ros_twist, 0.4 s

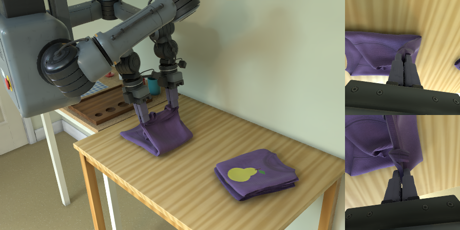R 305 -80 133, 12 -15 -98, 19 -97 17, 8. L 448 -49 132, -2 -18 -98, 19 -97 17, 7. Base. Camera -208 -1155 777, 45 76 -47, 85 -53 -5

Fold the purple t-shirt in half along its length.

right_twist: {linear: {x: 0.000, y: 0.000, z: 0.000}, angular: {x: 0.00, y: 0.00, z: 0.00}}
right_gripper: {position: 0.008}
left_twist: {linear: {x: 0.000, y: 0.000, z: 0.000}, angular: {x: 0.00, y: 0.00, z: 0.00}}
left_gripper: {position: 0.005}
cmd_vel: {linear: {x: 0.001, y: -0.006}, angular: {z: 0.000}}
